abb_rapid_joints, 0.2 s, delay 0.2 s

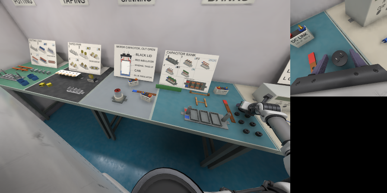R joints 62 90 -98 64 -96 33 13, 971 -335 30, 76 -7 -64, -8 -100 0, 68. Torso joints 587. Base. Camera 242 41 535, 64 37 -67, 50 -87 0
MoveAbsJ [61.7,90.4,-98.1,64.4,-96.5,33.5,13.0], vmax, fine, tool0;
g_MoveTo 68.3;
Set_torso [587.5];
Set_base [0.0,0.0,0.0];

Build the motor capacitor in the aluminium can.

MoveAbsJ [61.6,89.8,-98.4,64.2,-96.9,33.0,13.1], vmax, fine, tool0;
g_MoveTo 35.3;
